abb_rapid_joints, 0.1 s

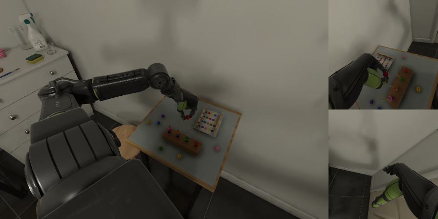R joints 92 60 -58 114 -105 97 -132, 465 -266 395, 0 0 -100, 100 0 0, 96, tips 15 -12 123, 21 106 124, 4 106 125, -13 107 122, -28 104 102. L joints -6 72 3 119 72 -58 16, 411 338 161, -4 -15 -99, -97 25 0, 5, tips 15 -32 124, 16 -59 125, 7 -45 63, -10 -43 56, -22 -42 51. Torso joints 445. Base. Head 51 46. Camera 72 64 635, 43 55 -72, 78 -62 0
T_ROB_R: MoveAbsJ [92.0,60.2,-58.1,114.2,-104.9,97.3,-131.6], vmax, fine, tool0;
T_ROB_R: g_MoveTo 96.0;
T_ROB_R: Set_thumb [14.9,-12.0,123.1];
T_ROB_R: Set_index [21.1,105.6,124.2];
T_ROB_R: Set_middle [4.0,106.3,125.3];
T_ROB_R: Set_ring [-12.5,106.7,121.6];
T_ROB_R: Set_little [-28.1,104.4,102.2];
T_ROB_L: MoveAbsJ [-5.6,72.3,3.2,119.2,72.3,-58.3,15.6], vmax, fine, tool0;
T_ROB_L: g_MoveTo 5.2;
T_ROB_L: Set_thumb [15.1,-32.0,123.7];
T_ROB_L: Set_index [16.3,-59.4,125.2];
T_ROB_L: Set_middle [6.6,-44.9,62.5];
T_ROB_L: Set_ring [-9.9,-42.9,55.6];
T_ROB_L: Set_little [-21.8,-41.6,50.7];
Set_torso [444.8];
Set_base [0.0,0.0,0.0];
Set_head [51.4,45.7];

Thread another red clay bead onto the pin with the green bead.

T_ROB_R: MoveAbsJ [92.0,60.1,-58.1,114.1,-105.0,97.3,-131.7], vmax, fine, tool0;
T_ROB_L: MoveAbsJ [-7.0,72.3,3.9,123.9,69.9,-59.3,20.5], vmax, fine, tool0;
T_ROB_L: g_MoveTo 0.0;
T_ROB_L: Set_thumb [16.1,-41.6,120.9];
T_ROB_L: Set_index [17.7,-49.2,122.0];
T_ROB_L: Set_middle [6.6,-44.9,62.4];
T_ROB_L: Set_ring [-10.0,-43.5,55.3];
T_ROB_L: Set_little [-21.1,-40.7,51.3];
Set_base [-0.1,0.0,0.0];
Set_head [51.3,45.7];
